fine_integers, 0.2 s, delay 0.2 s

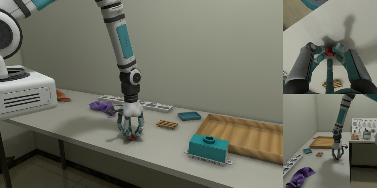R 510 31 32, 0 0 -100, 88 48 0, 34, tips 0 -25 146, 23 -7 147, 16 21 146, -14 20 147, -24 -7 147. Camera -15 -632 453, 63 72 -28, 75 -66 -1
50965,3143,3226,-15961,-27033,-56,3435,0,-2496,14629,2314,-724,14690,1566,2108,14642,-1428,1967,14689,-2375,-746,14661

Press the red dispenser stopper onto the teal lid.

50938,3144,2636,-15965,-27044,-69,2006,0,-1857,14629,1565,-476,14692,1094,1502,14665,-857,1200,14695,-1607,-501,14665
